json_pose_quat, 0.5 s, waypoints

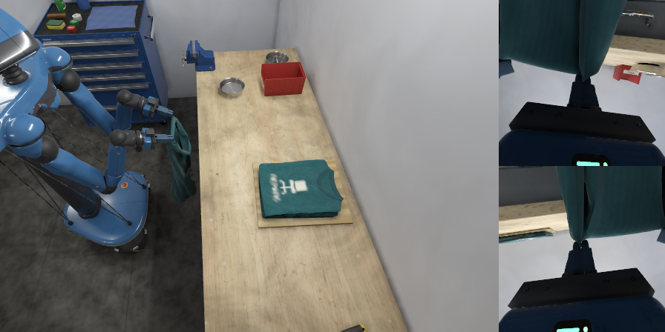R 545 -92 975, 92 18 -35, -20 98 -1, 3. L 543 78 977, 91 -24 -35, 26 97 1, 3. Base. Camera 762 -1016 1991, 11 57 -81, 99 -15 3
{"right": {"position": [0.545, -0.092, 0.975], "rotation": [0.567, -0.086, 0.817, 0.051], "gripper": 0.003}, "left": {"position": [0.543, 0.078, 0.977], "rotation": [0.567, 0.110, 0.813, -0.071], "gripper": 0.003}, "base": [0.000, 0.000, 0.000]}

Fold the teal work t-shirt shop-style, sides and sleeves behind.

{"right": {"position": [0.545, -0.092, 1.022], "gripper": 0.000}, "left": {"position": [0.543, 0.078, 1.024], "rotation": [0.568, 0.109, 0.813, -0.070], "gripper": 0.000}}
